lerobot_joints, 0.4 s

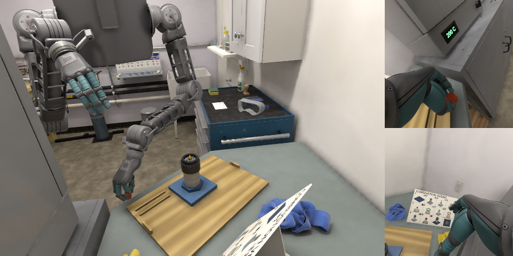R joints 15 7 -18 136 11 -99 31, 467 -91 433, 12 31 -94, 99 3 14, 96, tips 15 -12 123, 21 106 124, 4 106 125, -13 107 122. L joints 11 12 -60 89 11 -47 7, 361 -90 49, 0 -1 -100, -61 79 -1, 19, tips 15 -29 124, 24 -63 125, 5 -62 124, -10 -41 58. Torso joints 600. Base. Camera 1035 -87 589, -84 34 -43, 41 91 -7
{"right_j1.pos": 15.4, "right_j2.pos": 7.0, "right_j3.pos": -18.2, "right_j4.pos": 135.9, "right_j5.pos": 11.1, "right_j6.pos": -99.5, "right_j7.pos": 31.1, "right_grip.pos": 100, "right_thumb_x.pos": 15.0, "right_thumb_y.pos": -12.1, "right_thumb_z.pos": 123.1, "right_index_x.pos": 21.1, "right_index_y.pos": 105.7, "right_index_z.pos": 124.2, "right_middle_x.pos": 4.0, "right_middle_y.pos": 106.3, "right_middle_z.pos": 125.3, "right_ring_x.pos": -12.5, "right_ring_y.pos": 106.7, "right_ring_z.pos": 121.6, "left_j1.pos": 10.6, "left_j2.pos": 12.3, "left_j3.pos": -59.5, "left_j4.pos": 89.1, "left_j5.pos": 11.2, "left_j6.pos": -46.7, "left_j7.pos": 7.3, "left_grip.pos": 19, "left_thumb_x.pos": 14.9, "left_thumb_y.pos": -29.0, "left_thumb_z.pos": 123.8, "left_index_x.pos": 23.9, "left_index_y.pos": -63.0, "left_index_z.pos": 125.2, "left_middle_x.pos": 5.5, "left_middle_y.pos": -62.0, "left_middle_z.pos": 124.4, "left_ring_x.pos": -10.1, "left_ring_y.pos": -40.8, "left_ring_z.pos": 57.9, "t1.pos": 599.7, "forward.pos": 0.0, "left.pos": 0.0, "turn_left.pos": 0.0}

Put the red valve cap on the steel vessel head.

{"right_j1.pos": 15.4, "right_j2.pos": 7.0, "right_j3.pos": -18.3, "right_j4.pos": 135.9, "right_j5.pos": 11.1, "right_j6.pos": -99.4, "right_j7.pos": 31.1, "right_grip.pos": 100, "right_thumb_x.pos": 14.9, "right_thumb_y.pos": -12.0, "right_thumb_z.pos": 123.1, "right_index_x.pos": 21.1, "right_index_y.pos": 105.6, "right_index_z.pos": 124.3, "right_middle_x.pos": 3.9, "right_middle_y.pos": 106.3, "right_middle_z.pos": 125.3, "right_ring_x.pos": -12.6, "right_ring_y.pos": 106.7, "right_ring_z.pos": 121.6, "left_j1.pos": 4.6, "left_j2.pos": 19.6, "left_j3.pos": -50.3, "left_j4.pos": 107.4, "left_j5.pos": 5.4, "left_j6.pos": -59.1, "left_j7.pos": 18.1, "left_grip.pos": 4, "left_thumb_x.pos": 18.9, "left_thumb_y.pos": -61.4, "left_thumb_z.pos": 109.9, "left_index_x.pos": 20.8, "left_index_y.pos": -45.5, "left_index_z.pos": 118.8, "left_middle_x.pos": 5.5, "left_middle_y.pos": -47.5, "left_middle_z.pos": 117.9, "left_ring_x.pos": -10.1, "left_ring_y.pos": -41.7, "left_ring_z.pos": 56.7, "t1.pos": 599.7, "forward.pos": 0.1, "left.pos": 0.0, "turn_left.pos": 0.0}
